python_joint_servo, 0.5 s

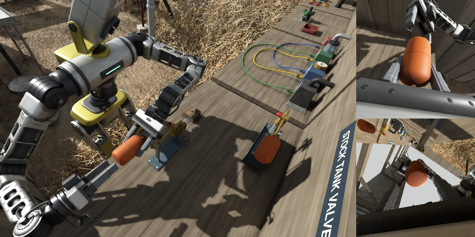R joints -4 52 21 104 -38 85 -114, 354 -277 216, 12 99 0, -70 8 -71, 79. L joints 82 13 -79 100 99 -44 -17, 365 -184 211, -11 -84 -52, -99 12 0, 57. Torso joints 394. Base. Camera 624 -383 731, -30 58 -76, 84 54 8
right.servo_j([-0.075, 0.899, 0.364, 1.816, -0.665, 1.483, -1.994])
right.gripper.move(0.079)
left.servo_j([1.429, 0.235, -1.372, 1.740, 1.726, -0.766, -0.304])
left.gripper.move(0.057)
torso.move(0.394)
base.move(0.000, 0.000, 0.000)

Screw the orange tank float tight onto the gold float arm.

right.servo_j([-0.076, 0.900, 0.364, 1.815, -0.664, 1.483, -1.993])
left.servo_j([1.430, 0.235, -1.369, 1.738, 1.727, -0.770, -0.308])
left.gripper.move(0.052)
